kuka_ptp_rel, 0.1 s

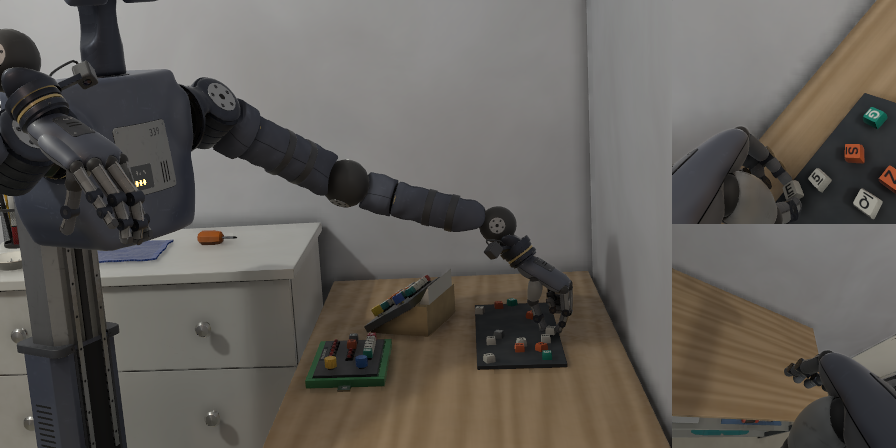R joints 36 100 -15 117 -88 72 -155, 436 -427 442, 0 0 -100, 100 0 0, 96, tips 15 -12 123, 21 106 124, 4 106 125, -13 107 122, -28 104 102. L joints 35 50 -32 44 71 -38 -18, 591 577 31, -1 0 -100, -99 -12 1, 6, tips 15 -31 124, 16 -60 125, 6 -44 72, -9 -40 64, -21 -39 58. Torso joints 793. Base. Camera 1296 -1282 675, -53 83 -21, 85 52 -7

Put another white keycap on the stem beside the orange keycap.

R: PTP_REL {A1 0.07, A2 0.07, A3 -0.07, A4 0.05, A5 0.04, A6 -0.05, A7 0.01}
L: PTP_REL {A1 -2.61, A2 2.91, A3 0.19, A4 6.30, A5 -1.78, A6 -0.60, A7 5.91}
L: GRIP(0.0)
